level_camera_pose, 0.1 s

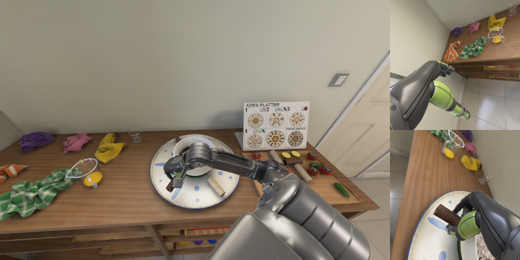R -85 505 315, 1 100 0, -89 0 45, 17, tips 15 23 124, 15 66 125, 7 44 69, -10 41 61, -22 40 55. L -510 146 -161, 0 100 0, 64 0 -77, 96, tips 15 12 123, 21 -106 124, 4 -106 125, -13 -107 122, -28 -104 102. Base. Head -40 37. Camera 614, 0 60 80, 100 0 0
R479626329501600500411500545017t500500500i500500500m500500500r500500500l500500500 L372537210500600500564500423096t500500500i500500500m500500500r500500500l500500500 B500500500 E500500

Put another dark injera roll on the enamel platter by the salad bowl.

R480638331500600501411500545002t500503499i500497499r500499500 L373536210500600500564500423096
